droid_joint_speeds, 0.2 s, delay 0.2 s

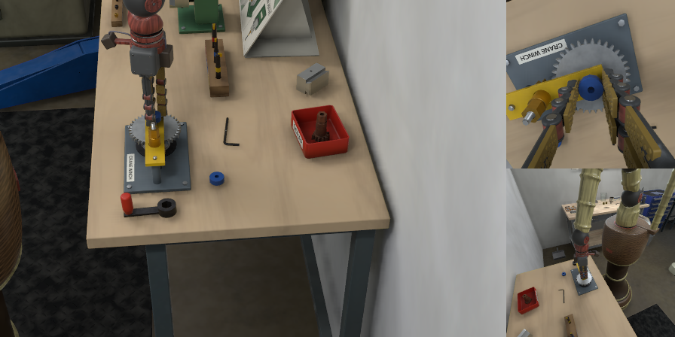R joints -7 29 24 109 0 19 43, 514 56 100, -1 0 -100, 59 81 0, 29. Torso joints 409. Camera 69 -1293 1181, 34 67 -66, 90 -44 1

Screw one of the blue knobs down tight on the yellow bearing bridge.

[-0.01, 0.00, 0.01, -0.03, -0.05, 0.04, 2.10, 0.84, 0.000]
